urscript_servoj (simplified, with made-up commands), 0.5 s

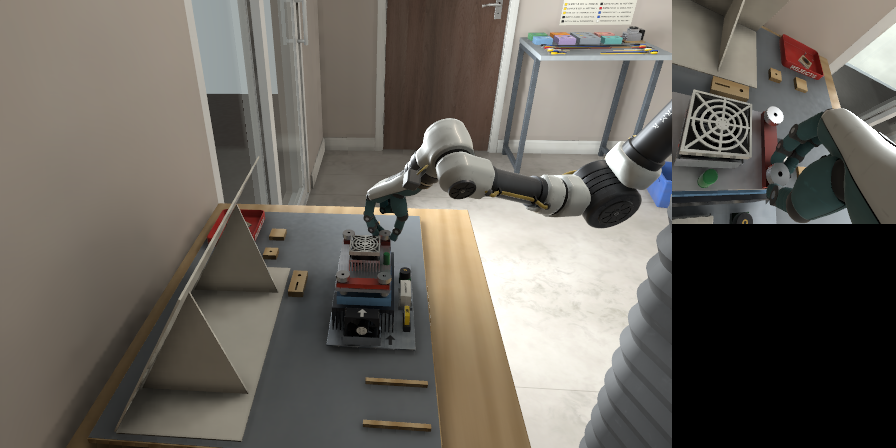R joints 11 18 100 -7 -85 44, 473 -396 952, 0 1 -100, 71 -70 -1, 16, tips 14 31 124, 24 62 125, 6 62 124, -10 40 59, -21 40 53. Torso joints 453. Base. Camera 728 378 1466, -17 -84 -52, -98 21 -2
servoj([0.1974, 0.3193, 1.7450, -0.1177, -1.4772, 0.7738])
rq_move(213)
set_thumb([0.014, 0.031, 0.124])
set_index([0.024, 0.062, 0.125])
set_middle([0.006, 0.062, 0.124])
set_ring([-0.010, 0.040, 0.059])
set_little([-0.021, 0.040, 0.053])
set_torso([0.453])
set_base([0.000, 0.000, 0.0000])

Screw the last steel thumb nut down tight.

servoj([0.4818, 0.1383, 1.3281, -0.5402, -1.8543, 1.5481])
rq_move(252)
set_thumb([0.017, 0.044, 0.120])
set_index([0.023, 0.057, 0.123])
set_middle([0.006, 0.058, 0.123])
set_ring([-0.011, 0.042, 0.057])
set_little([-0.021, 0.041, 0.052])
set_base([0.000, 0.000, -0.0003])
